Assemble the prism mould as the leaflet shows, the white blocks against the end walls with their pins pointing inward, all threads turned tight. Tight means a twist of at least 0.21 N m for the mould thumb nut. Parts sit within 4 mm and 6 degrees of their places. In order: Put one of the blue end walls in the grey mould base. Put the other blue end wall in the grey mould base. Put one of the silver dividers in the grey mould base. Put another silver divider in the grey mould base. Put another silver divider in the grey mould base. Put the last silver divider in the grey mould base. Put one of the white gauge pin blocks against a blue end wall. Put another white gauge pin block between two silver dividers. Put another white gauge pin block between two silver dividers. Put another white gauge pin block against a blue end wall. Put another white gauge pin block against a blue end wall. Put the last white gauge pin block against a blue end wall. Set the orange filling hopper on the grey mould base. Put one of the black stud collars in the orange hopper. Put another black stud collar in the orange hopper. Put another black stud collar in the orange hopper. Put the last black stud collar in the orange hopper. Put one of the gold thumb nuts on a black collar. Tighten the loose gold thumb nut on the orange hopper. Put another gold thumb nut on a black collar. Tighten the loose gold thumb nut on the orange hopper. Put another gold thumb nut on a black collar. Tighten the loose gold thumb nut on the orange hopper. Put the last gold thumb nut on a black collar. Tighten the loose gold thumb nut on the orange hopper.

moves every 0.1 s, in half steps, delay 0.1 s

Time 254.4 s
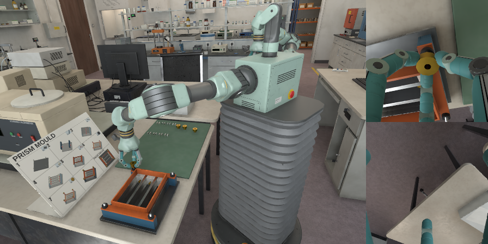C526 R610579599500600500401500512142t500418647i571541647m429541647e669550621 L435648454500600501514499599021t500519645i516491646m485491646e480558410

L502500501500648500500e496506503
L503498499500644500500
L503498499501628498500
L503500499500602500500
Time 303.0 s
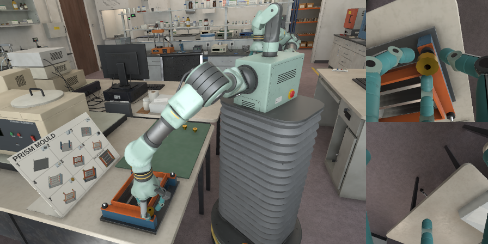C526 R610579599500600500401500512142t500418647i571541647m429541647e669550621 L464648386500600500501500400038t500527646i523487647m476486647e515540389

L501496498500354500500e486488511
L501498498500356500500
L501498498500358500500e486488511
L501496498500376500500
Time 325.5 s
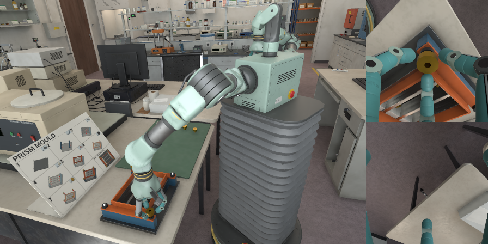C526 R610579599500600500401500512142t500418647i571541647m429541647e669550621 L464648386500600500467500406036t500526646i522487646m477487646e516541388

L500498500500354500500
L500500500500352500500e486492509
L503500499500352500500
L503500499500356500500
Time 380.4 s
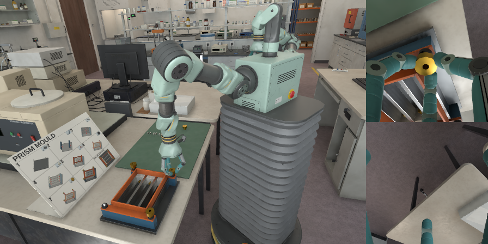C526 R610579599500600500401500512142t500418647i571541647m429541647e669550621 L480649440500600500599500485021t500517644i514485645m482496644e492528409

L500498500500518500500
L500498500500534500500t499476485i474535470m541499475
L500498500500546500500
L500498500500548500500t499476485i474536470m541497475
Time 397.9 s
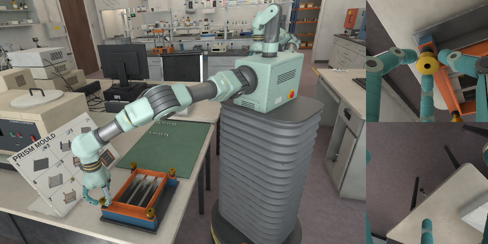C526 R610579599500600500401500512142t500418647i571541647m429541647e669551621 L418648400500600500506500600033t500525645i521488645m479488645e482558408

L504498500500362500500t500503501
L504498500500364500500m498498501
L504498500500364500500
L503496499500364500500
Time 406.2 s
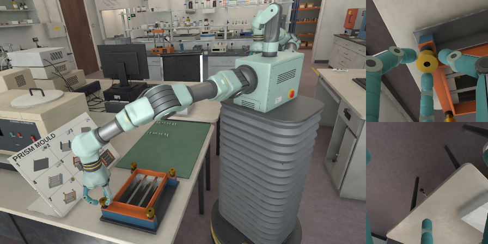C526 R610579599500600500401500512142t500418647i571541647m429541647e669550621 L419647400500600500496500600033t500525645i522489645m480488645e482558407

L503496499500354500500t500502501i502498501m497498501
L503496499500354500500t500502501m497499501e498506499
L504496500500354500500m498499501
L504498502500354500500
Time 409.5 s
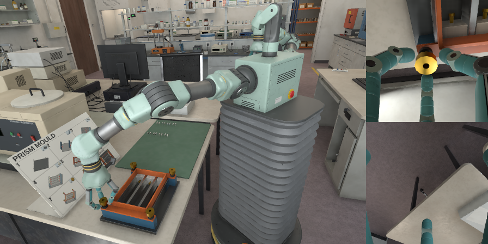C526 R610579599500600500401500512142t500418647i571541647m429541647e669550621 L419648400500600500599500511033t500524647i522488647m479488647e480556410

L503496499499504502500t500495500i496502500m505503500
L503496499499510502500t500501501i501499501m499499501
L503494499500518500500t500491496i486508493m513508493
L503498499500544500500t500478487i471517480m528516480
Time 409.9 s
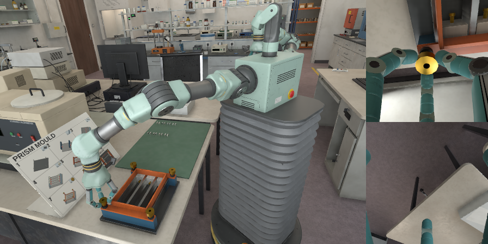C526 R610579599500600500401500512142t500418647i571541647m429541647e669550621 L419648400500600500600500508027t500521646i519489647m482490646e480556410

L503498499500572500500t500472482i464522470m535520471
L503496499500604500500i466521472m534519473e505508496
L503496499500626500500i467521473
L504494500500640500500t500476486i470520476m530518477
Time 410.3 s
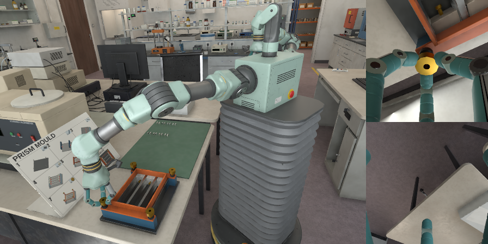C526 R610579599500600500401500512142t500418647i571541647m429541647e669550621 L418648400500600500593500463021t500518645i516489645m485490645e480557410

L504494500499646502500t500481490i476517483m524514484
L504494500499646502500t500480488i474519480m526516481
L504496500500646500500t500477486i470521476m530518477
L504496500500646500500t500474484i468522473m533519473
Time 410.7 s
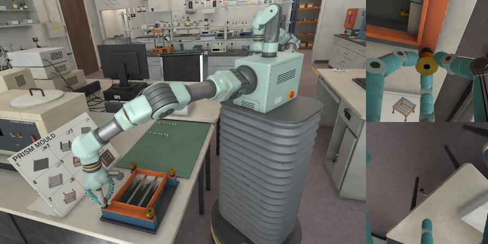C526 R610579599500600500401500512142t500418647i571541647m429541647e669551621 L418648400500600500532500405022t500519645i517489645m484491645e481557409

L505496498500646500500
L505496498500646500500
L505494498500646500500
L505494498500646500500e503508495
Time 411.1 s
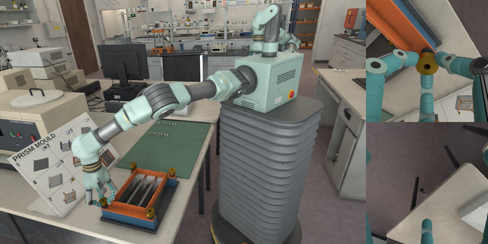C526 R610579599500600500401500512142t500418647i571541647m429541647e670551621 L418649400500600500447500415021t500519645i516490645m484491645e481557409

L505496498500644500500
L504496497499644502500
L504496497499646502500
L504494497500646500500
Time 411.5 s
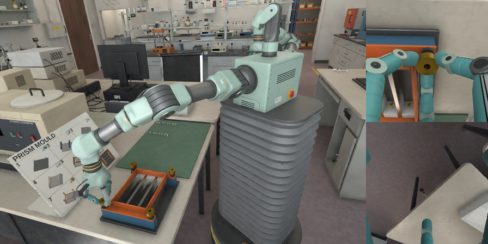C526 R610579599500600500401500512142t500418647i571541647m429541647e670550621 L419649400500600500401500486021t500519645i516490645m484491645e481558408

L504494497500646500500
L504496497500646500500
L504494497502646501500
L504494497500646500500i469522474m532518474
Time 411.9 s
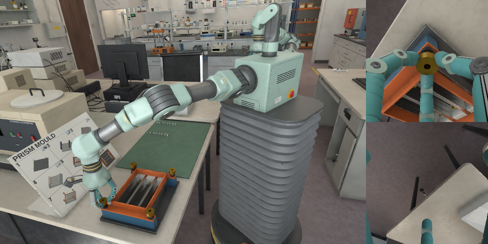C526 R610579599500600500401500512142t500418647i571541647m429541647e669550621 L419649400500600500426500568021t500519645i516490645m485491645e481558408

L504496497500646500500
L503496499499646502500e502506496
L503496499499642502500
L503494499500624500500
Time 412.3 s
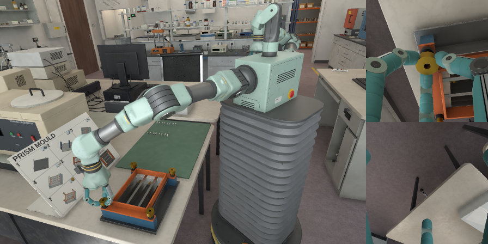C526 R610579599500600500401500512142t500418647i571541647m429541647e669550621 L419649400500600500505500600021t500519645i517491645m485490644e482559408

L503494499500600500500
L503496499500564500500
Lt500473483i468521473m530520475
hold
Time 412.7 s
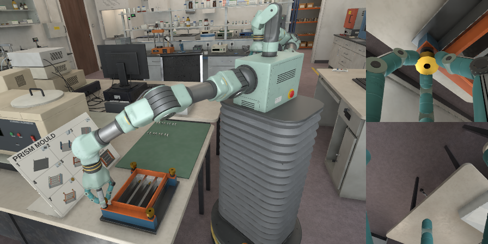C526 R610579599500600500401500512142t500418647i571541647m429541647e669550621 L419649400500600500557500582021t500519645i517491645m486490644e482559408

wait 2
L503494499t500485493i482512489m517511490
L503492499t500499500i499500500m501500500
L503492499500496500500t500501500i501499500m499499500
L503492499500488500500t500502500i502499500m498499500
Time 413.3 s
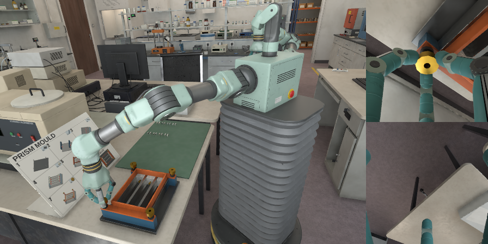C526 R610579599500600500401500512142t500418647i571541647m429541647e670550621 L419648400500600500558500581024t500521646i519490646m484490645e482559408

L503492499500462500500t500503499i502499499m497499499
L502492501500430500500t500503500i502499500m497499500
L504494502500396500500t500503500i502499500
L504494502500374500500i502499500m497498500
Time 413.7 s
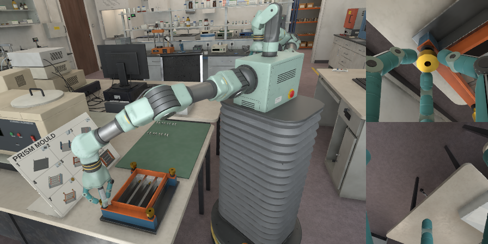C526 R610579599500600500401500512142t500418647i571541647m429541647e669550621 L419648400500600500534500594030t500524645i521489645m482489645e482559408

L504496500500360500500t500502501i502498501m496498501e503500499
L503496499500356500500t500502501i502498501m495498501
L503496499500354500500t500502501i502498501
L503496499500354500500m497499501
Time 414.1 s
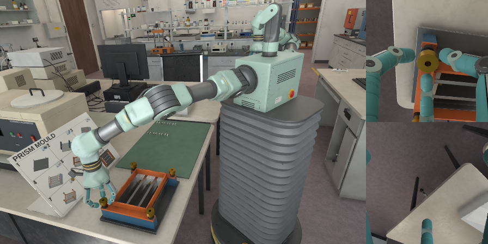C526 R610579599500600500401500512142t500418647i571541647m429541647e669550621 L419647400500600500454500589037t500527646i523487646m477487646e482558408

L502496501500354500500t500502500
L504498502500356500500t500501500i501499500
L504498502500356500500
L504498502500356500500e501504498
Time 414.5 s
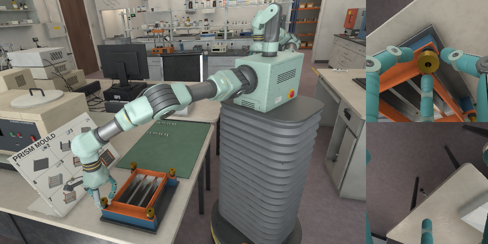C526 R610579599500600500401500512142t500418647i571541647m429541647e669550621 L419648400501600500402500521040t500528646i524486646m476486646e481558408

L503496499500354500500
L503496499500354500500
L503496499500354500500
L500496500500354500500
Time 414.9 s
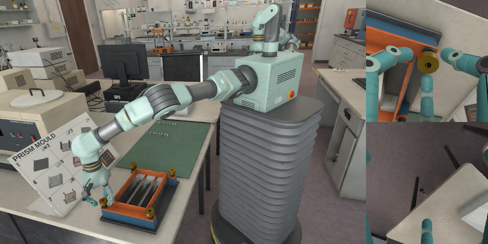C526 R610579599500600500401500512142t500418647i571541647m429541647e669550621 L419648400500600500421500439041t500528646i525486646m476486646e482558408

L500498500500354500500
L502498501500354500500
L503498499500356500500
L503496499500356500500
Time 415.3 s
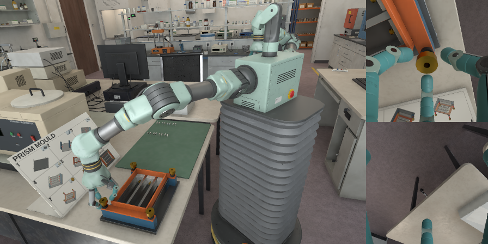C526 R610579599500600500401500512142t500418647i571541647m429541647e669550621 L419648400500600500497500400041t500528646i525486646m476486646e481557409

L503496499500354500500e500502500
L503498499500354500500
L503500499500354500500
L503500499501358498500
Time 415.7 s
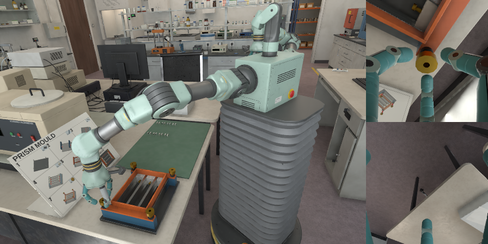C526 R610579599500600500401500512142t500418647i571541647m429541647e669550621 L419648400500600500575500434041t500528646i525486646m476486646e481557409

L503500499500376500500
L502500501500400500500
L502498501500438500500
hold
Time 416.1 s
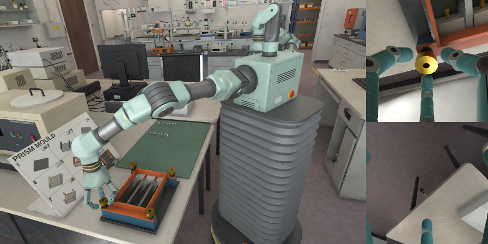C526 R610579599500600500401500512142t500418647i571541647m429541647e669550621 L418648400500600500600500499041t500528646i525486646m476486646e480557410

L503496499500490500500
hold
hold
hold
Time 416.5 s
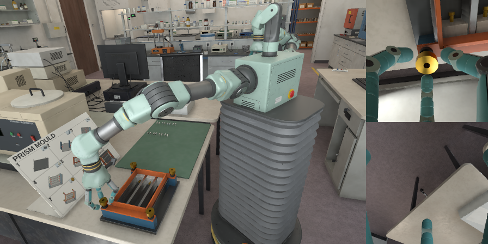C526 R610579599500600500401500512142t500418647i571541647m429541647e669550621 L418648400500600500600500507041t500528646i525486646m476486646e480557410

L503498499502498501500t500496500i497502500m503502500
L503498499502496501500t500489500i490506500m510506500
L503496499500498500500t500489500
L504496500500504500500t500493497i491506496m510506496
L503496499500510500500t500483491i478513487m521512487
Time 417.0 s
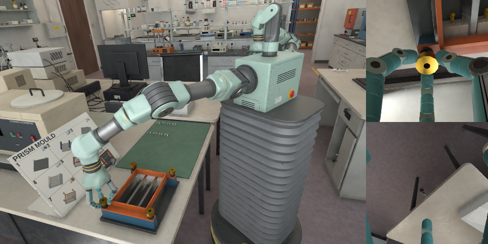C526 R610579599500600500401500512142t500418647i571541647m429541647e669550621 L418648400500600500600500509025t500521647i519489647m483490647e480557410

L503498499499518502500t500480489i475515483m524514483
L503494499499542502500t500480490m524514484
L504494500499572502500t500480489i475516483
L503494499500604500500m524514484
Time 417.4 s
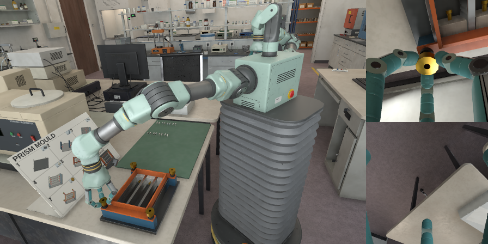C526 R610579599500600500401500512142t500418647i571541647m429541647e669550621 L418649400500600500600500492022t500519646i517489646m484491645e480557410

L503494499500626500500t500480489
L503494499500640500500e505510496
L504494500499644502500
L504494500499646502500t500479488i474518481m526515482
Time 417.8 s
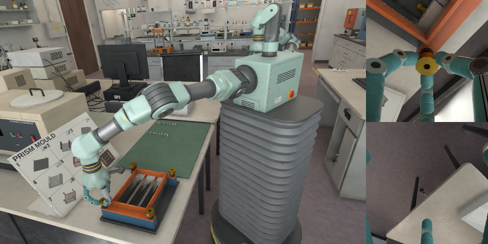C526 R610579599500600500401500512142t500418647i571541647m429541647e670550621 L418649400500600500568500426022t500519645i517489646m484491645e480557410

L504494500500644500500t500476486i471520477m529517478
L503494499500644500500t500473484i468522474m532519475
L504494500500644500500t500472483i467523472m533520473
L505494498499646502500
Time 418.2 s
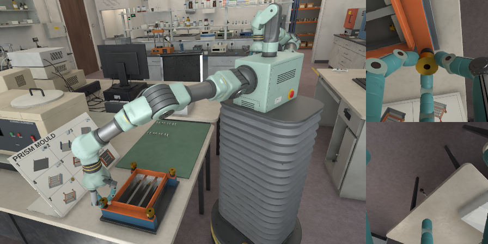C526 R610579599500600500401500512142t500418647i571541647m429541647e670550621 L418649400500600500487500401021t500519645i516489645m484491645e481558409

L505494498499646502500
L504494497500646500500
L504494497500646500500
L504494497500644500500
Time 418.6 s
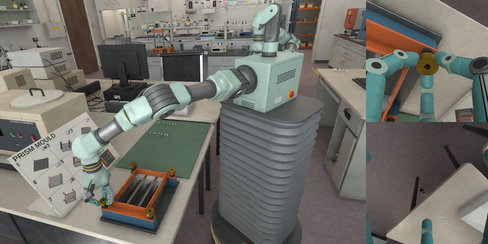C526 R610579599500600500401500512142t500418647i571541647m429541647e670551621 L419649400500600500415500447021t500519645i516489645m484491645e481558409

L504494497500644500500e504506497
L504494497500644500500
L504494497500646500500i469523473
L504494497501646503500
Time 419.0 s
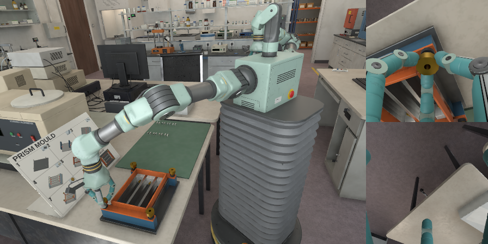C526 R610579599500600500401500512142t500418647i571541647m429541647e670550621 L419649400501600500405501530021t500519645i516489645m484491645e481559408

L504494497501646503500
L504494497500644500500
L503494499500644500500
L503494499500644500500
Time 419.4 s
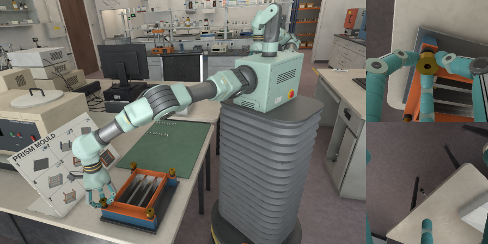C526 R610579599500600500401500512142t500418647i571541647m429541647e669550621 L419649400500600500462500593021t500519645i516490645m485491645e482558408

L503494499499642502500e500508496
L503494499499626502500
L503494499500602500500t500473484i471522475m530518476
L503494499500562500500t500476486i474521479m526517480
